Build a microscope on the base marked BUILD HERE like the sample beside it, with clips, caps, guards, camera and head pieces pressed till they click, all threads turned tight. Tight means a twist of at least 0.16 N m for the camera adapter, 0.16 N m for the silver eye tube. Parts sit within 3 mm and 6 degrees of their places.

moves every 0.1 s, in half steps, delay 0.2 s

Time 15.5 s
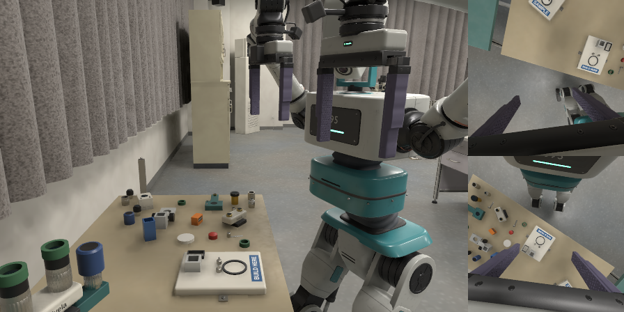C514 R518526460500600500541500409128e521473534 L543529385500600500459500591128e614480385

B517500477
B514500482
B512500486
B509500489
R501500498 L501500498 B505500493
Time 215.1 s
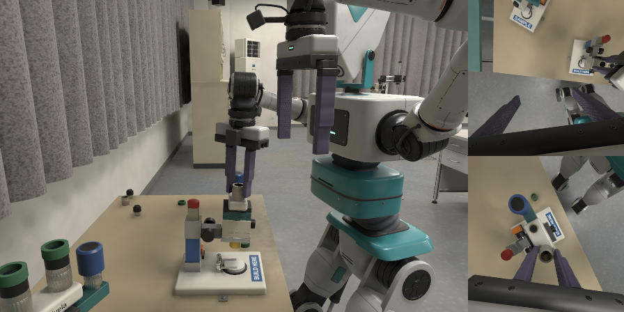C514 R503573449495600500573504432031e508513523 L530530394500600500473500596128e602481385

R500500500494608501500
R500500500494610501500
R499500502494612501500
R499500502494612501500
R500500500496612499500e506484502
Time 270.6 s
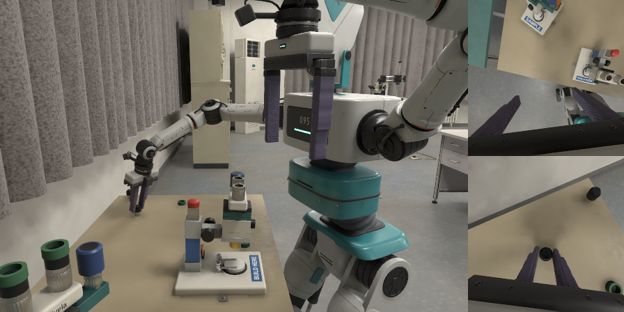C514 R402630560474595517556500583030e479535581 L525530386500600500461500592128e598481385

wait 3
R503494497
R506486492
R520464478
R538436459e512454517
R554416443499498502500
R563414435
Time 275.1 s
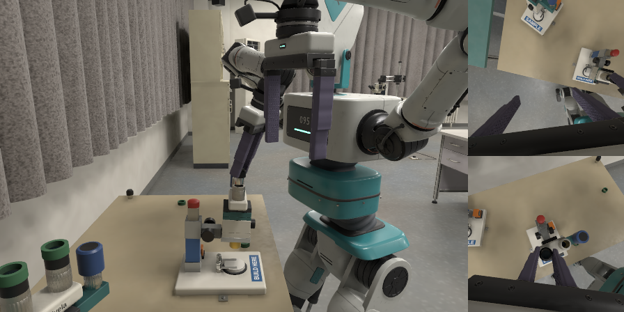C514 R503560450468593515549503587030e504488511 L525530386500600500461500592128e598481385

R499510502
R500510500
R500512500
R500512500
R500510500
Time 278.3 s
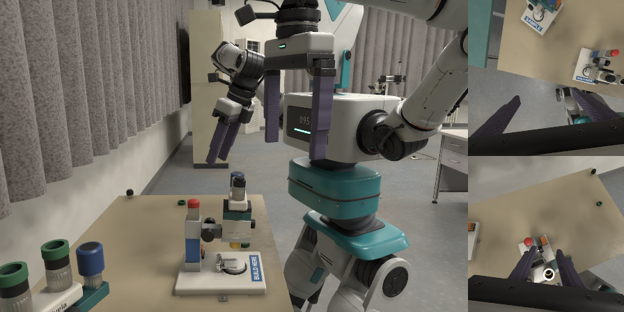C514 R483556474465593515547503588050e492486540 L525530386500600500461500592128e598481385

R420500603503496503500
R420498603503496503500
R421498601503498505500e502522597
R421500601503498505500e508524592
R420500600503496503500e511532588
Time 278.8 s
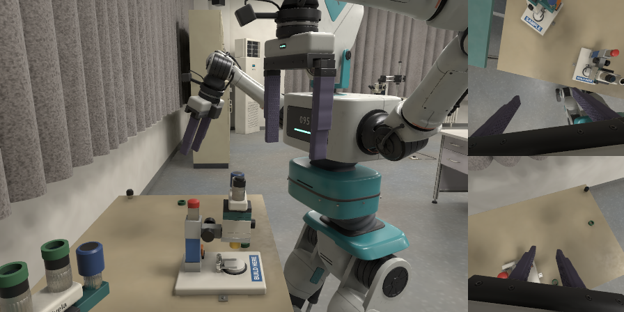C514 R461556502463591516544502590050e488492569 L525530386500600500461500592128e598481385

R420500600503496503500e514536581
R421498601503498505500e518536573
R421502601503498505500e517538568
R420516600503498505500e516542559
R422534597502498504500e516546554
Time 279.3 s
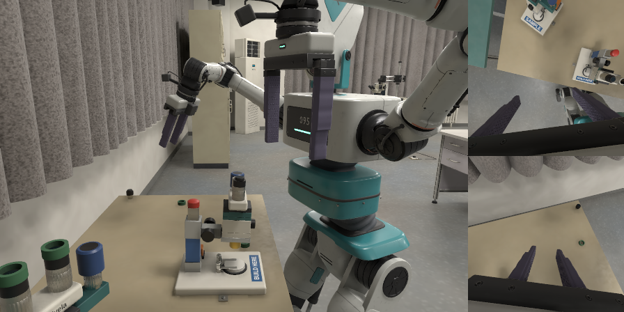C514 R442556527460590516541502591050e492500588 L525530386500600500461500592128e598481385

R427554590502496504500e514550547
R431570586e513546538
R432578584502498504500
R434578583503498505500
R434580583503496505500
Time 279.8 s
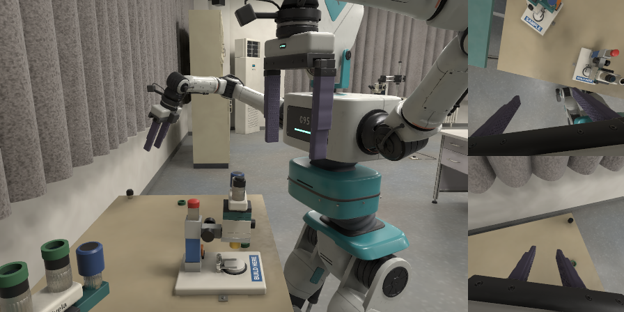C514 R421568554457589517538501592050e496513602 L525530386500600500461500592128e598481385

R433580580
R435580581500498503500
R433578580502496504500
R432580581
R433580580501498506500
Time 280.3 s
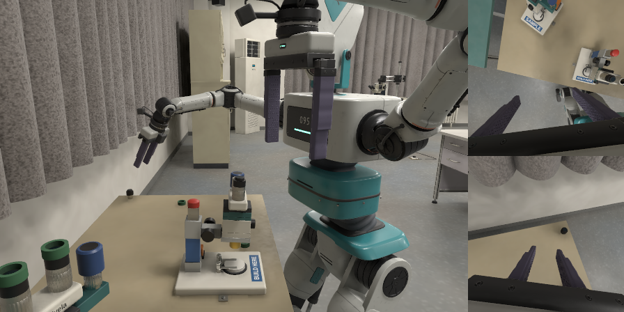C514 R402592579454587517536500593050e496525606 L525530386500600500461500592128e598481385

R432578579501496506500
R435574574501496506500
R443564562
R455548546
R473528524500498503500
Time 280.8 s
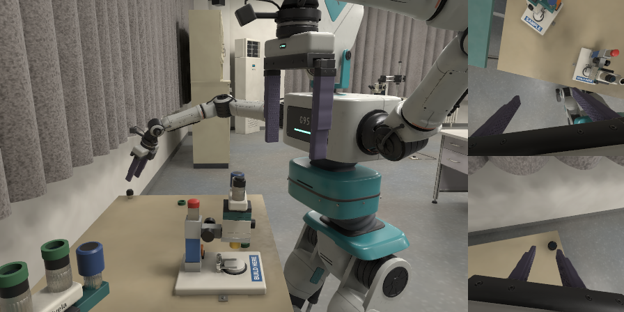C514 R384613602451586517533500594050e487535597 L525530386500600500461500592128e598481385

R487512507
R493504499500500503500
R497502497
hold
hold
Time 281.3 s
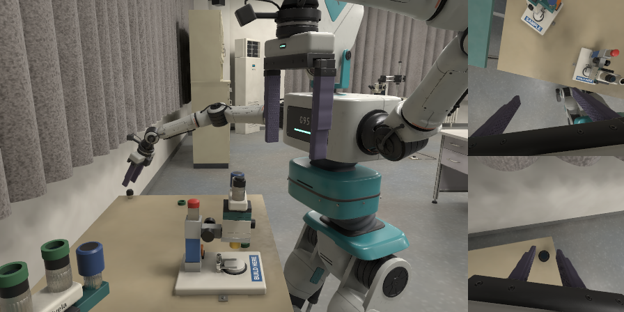C514 R379619608450585517532500595050e485539593 L525530386500600500461500592128e598481385

hold
R500510500
R500524500
R498540499
R498548499
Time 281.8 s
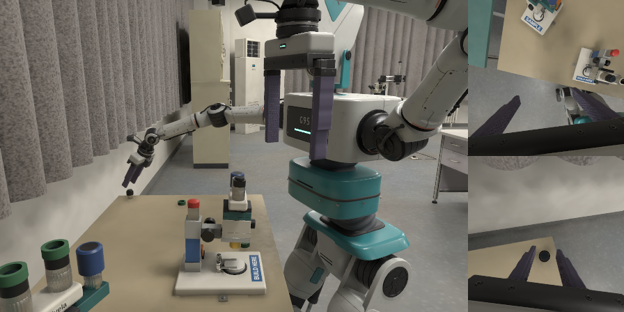C514 R379620607450585517532500595050e485540593 L525530386500600500461500592128e598481385

R500538500
R500522500
R500508500
hold
hold
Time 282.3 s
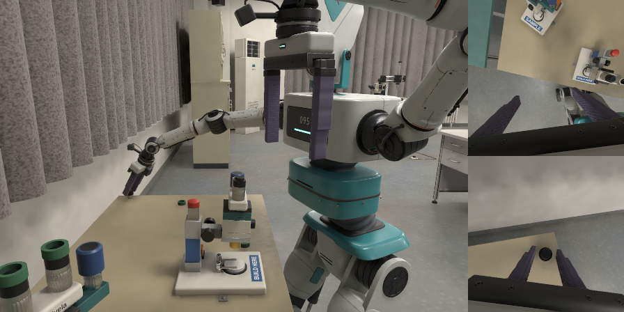C514 R379630607450585517532500595050e483546589 L525530386500600500461500592128e598481385

hold
R500500500500500500460
R500500500500500500460
R500500500500500500460
R500500500500500500460
R500500500500500500490
R500500500500500500490
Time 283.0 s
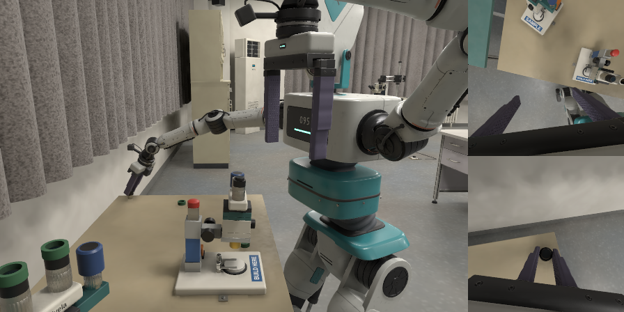C514 R379630607450585517532500595030e483546589 L525530386500600500461500592128e598481385

R500500500500500500490
hold
R503494497
R508484491
R519464479
R536440462
R548426446
R559418437
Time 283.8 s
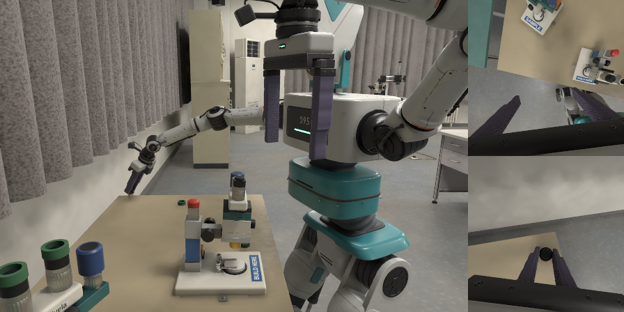C514 R382624604450585517532500595030e487537597 L525530386500600500461500592128e598481385

R563414428500498500500
R567412423
R567412423
R567412423
R567412423498498499500
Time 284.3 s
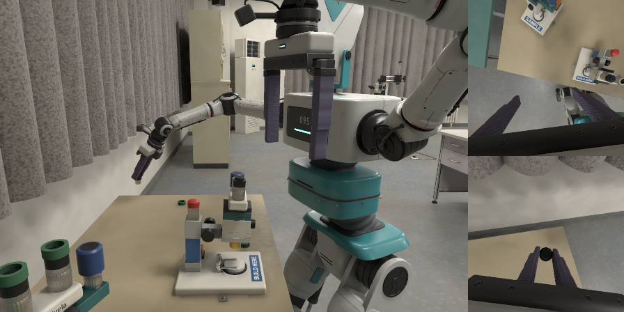C514 R399601585448584517531500595030e499528609 L525530386500600500461500592128e598481385

R567412423
R567412423
R568412421501498498500
R568412421
R568414421500498500500e483452471
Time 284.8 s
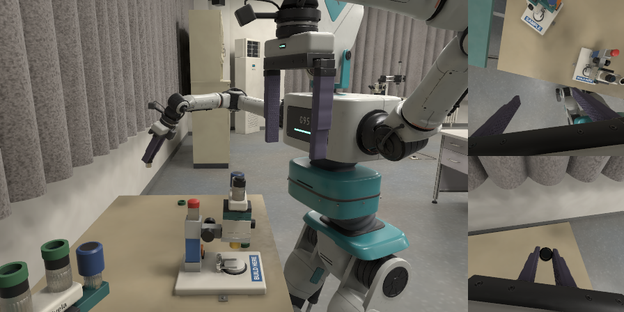C514 R415579566448584516530501595030e501525611 L525530386500600500461500592128e598481385

R569418417e482442465
R576432412e478440454
R581452406501498498500e474444446
R585474401e472446436
R586490400498498499500e472448426
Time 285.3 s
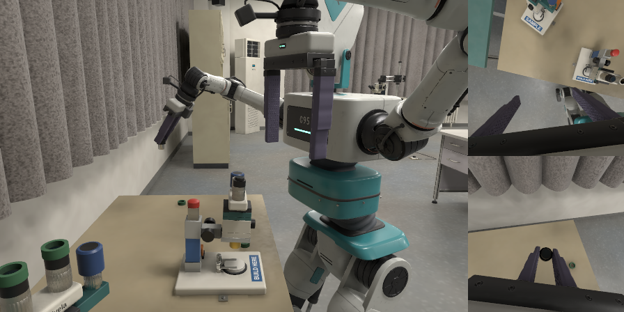C514 R437555541446583515529501596030e495509600 L525530386500600500461500592128e598481385

R589500399498498499500e474450417
R589502399e477448407
R587500398501496498500
R588502397
R590504398498498499500e506448381
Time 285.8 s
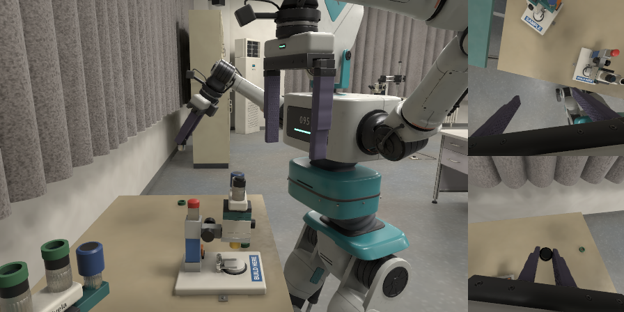C514 R460553514445582515528501596030e489495576 L525530386500600500461500592128e598481385

R590502398498498499500e520450380
R590500398e525462376
R587500398498496499500e537468378
R585502401e556462386
R582504407e560474394
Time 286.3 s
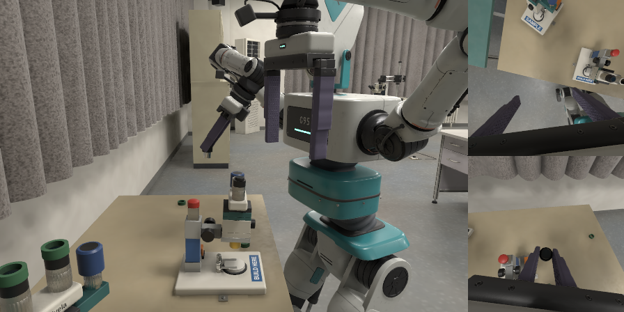C514 R484553487444582514526501596030e494483542 L525530386500600500461500592128e598481385

R570514423500498500500
R553524440
R532524464
R514518483
R504510495498498499500
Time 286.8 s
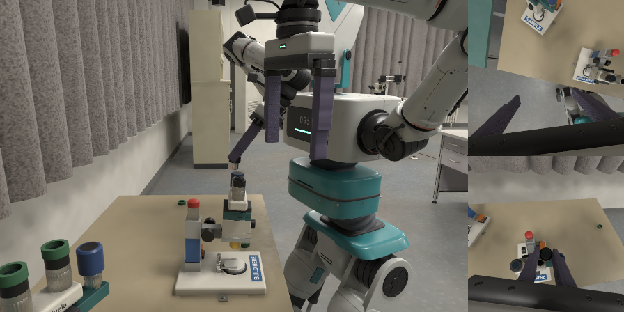C514 R502556466443581514525501597030e506480520 L525530386500600500461500592128e598481385

hold
hold
hold
R500502500
R500506500
R500508500501500498500
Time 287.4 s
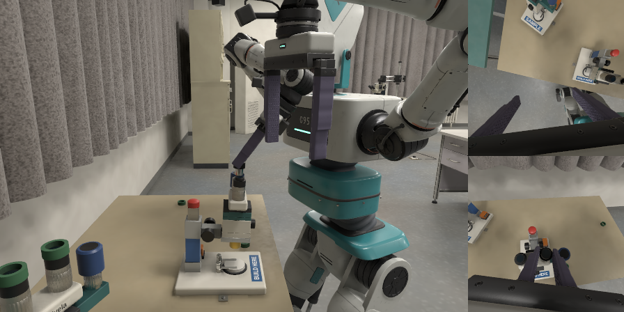C514 R503558465444582513524502597030e506481520 L525530386500600500461500592128e598481385

R500508500
R500508500
R500510500
R499510502
R497510500
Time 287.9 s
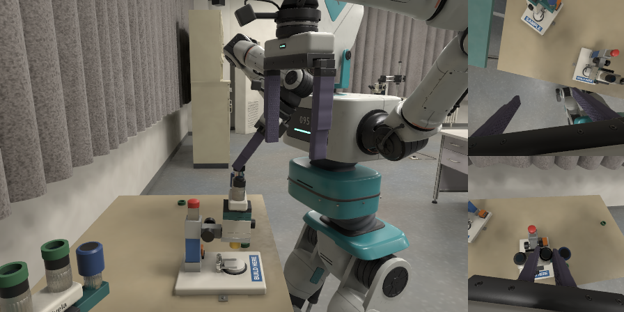C514 R502560465444582513524501597030e505482519 L525530386500600500461500592128e598481385

R500510500
R500512500
R500512500
R500510500
R500510500
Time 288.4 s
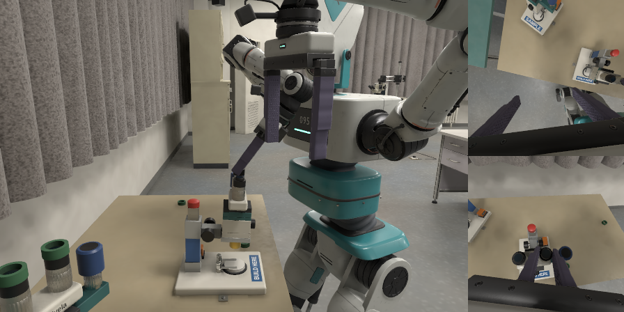C514 R502563465444582513524501597030e505483518 L525530386500600500461500592128e598481385

R500512500
R500508500
R500500500
hold
hold
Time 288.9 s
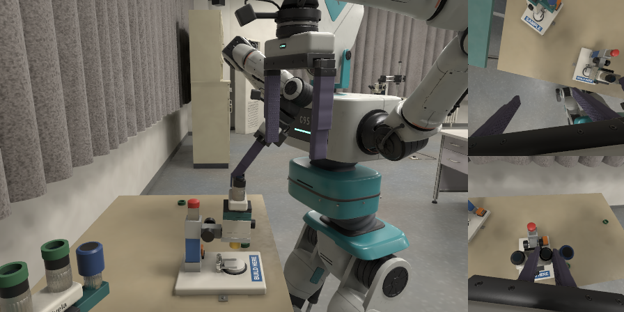C514 R502565465444582513524501597030e504483517 L525530386500600500461500592128e598481385

hold
hold
hold
R500500500500500500523
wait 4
R500494500
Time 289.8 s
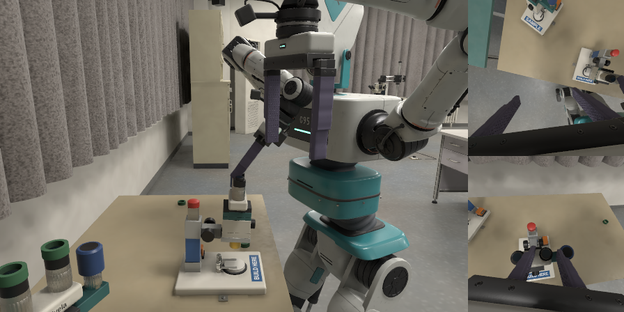C514 R502565465444582513524501597053e504484517 L525530386500600500461500592128e598481385

R500484500
R495472503
R487464507
R464478520499506492500
R433504539495512481500
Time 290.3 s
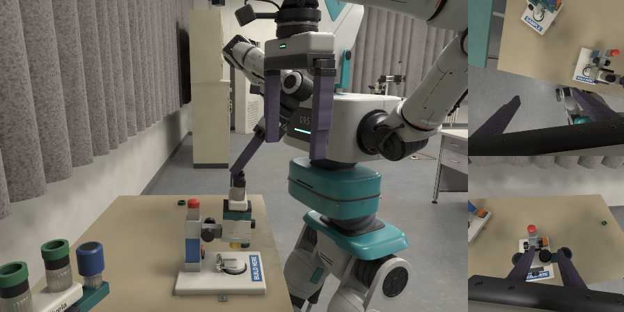C514 R501560466444582513524501597053e504482520 L525530386500600500461500592128e598481385

R424534557491520470500
R439560569486528460500
R470582573481534454500
R499598568476534453500
R525606558472534455500
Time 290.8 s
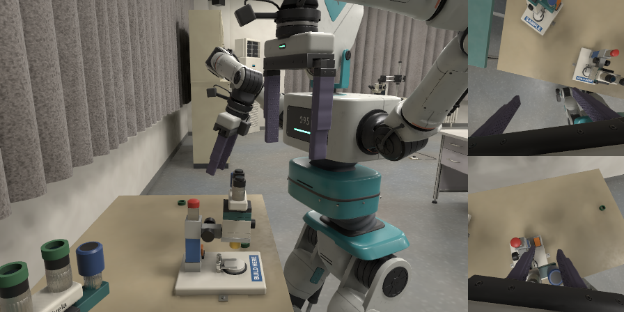C514 R486568480470595513542501591053e489489539 L525530386500600500461500592128e598481385

R544610548470536455500
R556610535469534459500
R561612526470530463500e501586598
R561610520477522474500
R559610519486512486500
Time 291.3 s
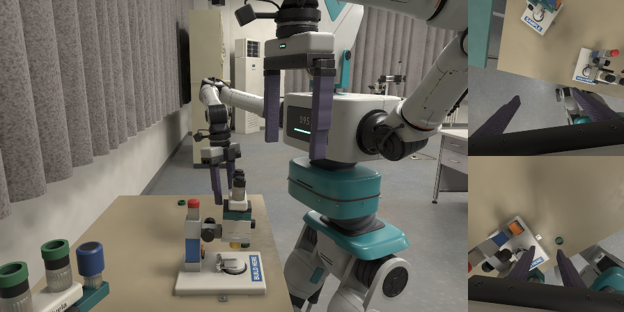C514 R498602494516598484571500570053e479518577 L525530386500600500461500592128e598481385

R550598517494506495500
R537578514
R521552509
R507526503
R499510502
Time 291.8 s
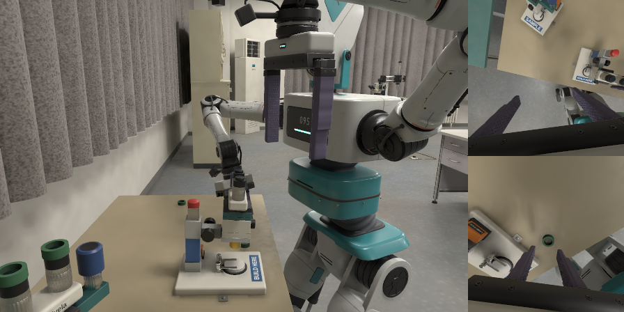C514 R509625498521595477575500566053e479531581 L525530386500600500461500592128e598481385

hold
hold
R500500500
R500508500
R500518500e498506490
R500530500e495508491
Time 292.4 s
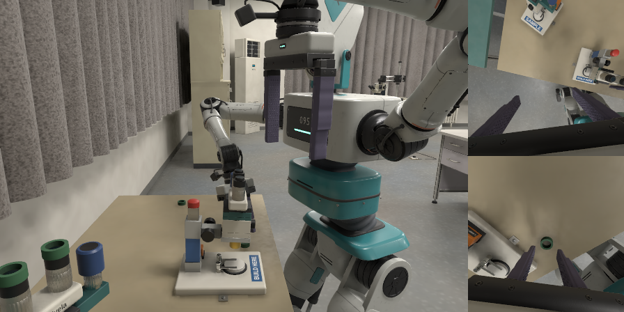C514 R510627498520595477575500566053e478533580 L525530386500600500461500592128e598481385

R498536499
R501530498
R500518500
hold
hold
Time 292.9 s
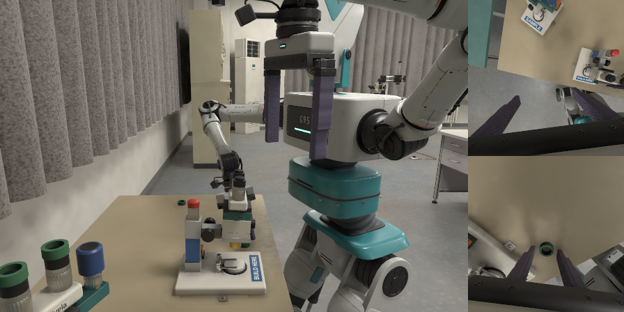C514 R510635498521595477575500566053e477537578 L525530386500600500461500592128e598481385

hold
R500500500500500500460
R500500500500500500460
R500500500500500500460
R500500500500500500460
R500500500500500500466
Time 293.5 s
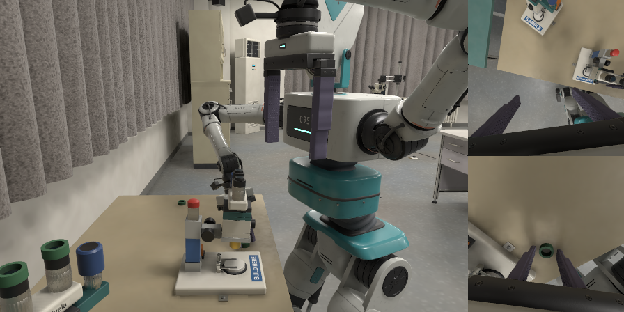C514 R510635498520595477575500566034e477537578 L525530386500600500461500592128e598481385

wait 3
R500494500
R500484500
R500458500
R500426500
R500404500e511448524
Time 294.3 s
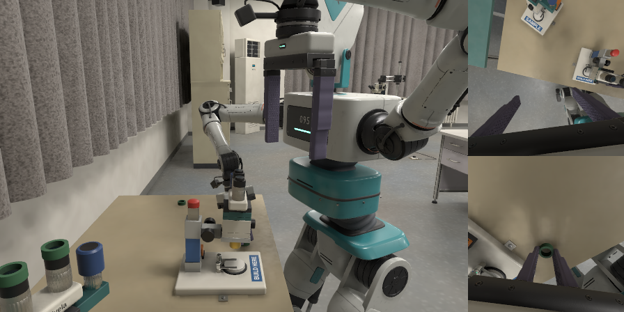C514 R510630498520595477575500566033e478534579 L525530386500600500461500592128e598481385

R500394500e514440524
R501388498e516442521
R501388498e518446519
R502388501
R500388500
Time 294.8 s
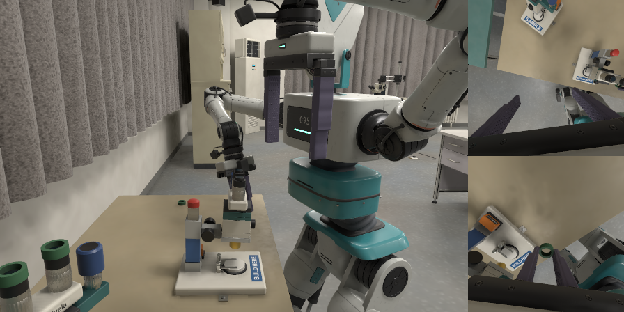C514 R510601498520595477575500566033e482519585 L525530386500600500461500592128e598481385

R500390500
R501388498
R500388497
R500390497
R500404500e517462498
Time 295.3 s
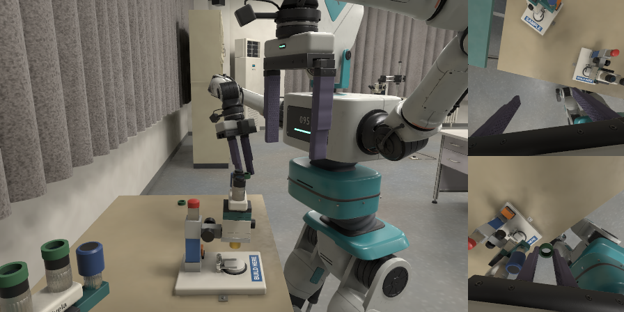C514 R510570498520595477575500566033e487508588 L525530386500600500461500592128e598481385

R500424500
R499452494
R498478486
R496494463500498500500
R493500433499496502500
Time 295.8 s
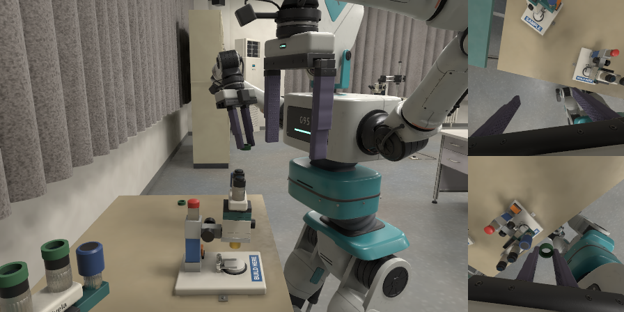C514 R510553497520595477575500566033e490501586 L525530386500600500461500592128e598481385

R490502404500496503500
R489502383499496504500
R489502373498494506500
R489500373498494506500
R489506386499496504500
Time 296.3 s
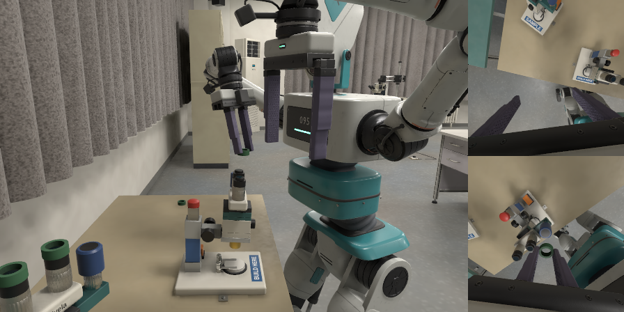C514 R507553470519596479572501570033e485495559 L525530386500600500461500592128e598481385

R490518407499496504500
R493524435
R496522466
R496514486
hold
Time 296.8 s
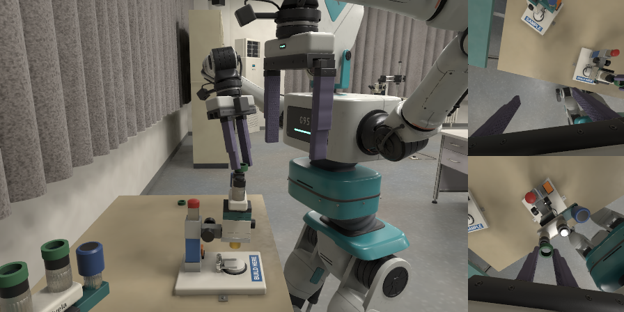C514 R506557449517596480569502572033e486495538 L525530386500600500461500592128e598481385

hold
hold
R500502500
R500504500500498500500
R499508502
R499508502
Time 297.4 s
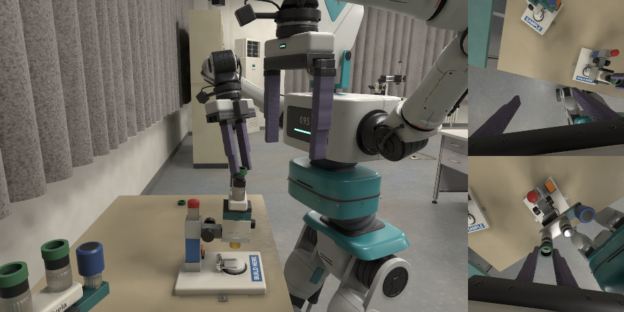C514 R505558448517596479569503572033e485497537 L525530386500600500461500592128e598481385

R499508502
R500510500
R498510499
R498510499
R500510500
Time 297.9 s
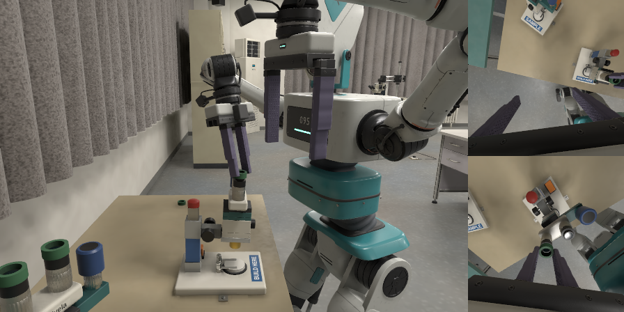C514 R505561448517596479569503572033e485497537 L525530386500600500461500592128e598481385

R500510500
R499512502
R499518502500500500500
R499522502
R496526502
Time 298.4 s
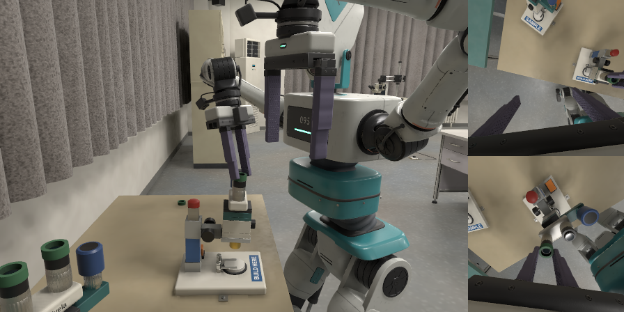C514 R505562448517596478569504572033e484498537 L525530386500600500461500592128e598481385

R495530503
R495532503
R493536505
R496502499500500500500
R496502502504500501500
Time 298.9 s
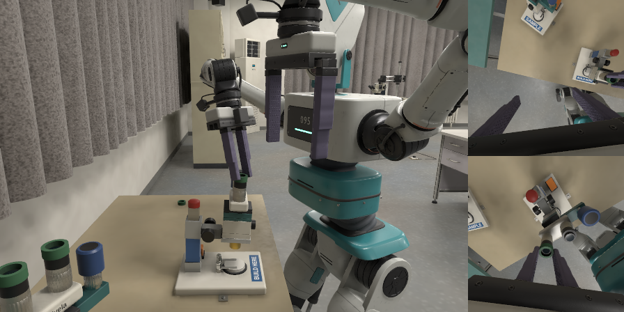C514 R506563448518596477569505572033e484499538 L525530386500600500461500592128e598481385

R497504500
R499504502502500501500
hold
hold
R500500500500500500500
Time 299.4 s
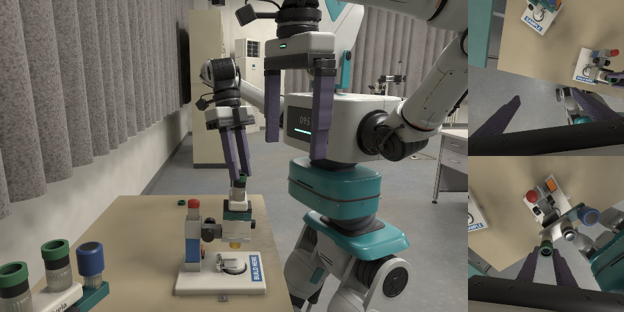C514 R505562448518596478569504572033e484499537 L525530386500600500461500592128e598481385

hold
hold
hold
hold
R500500500500500500520
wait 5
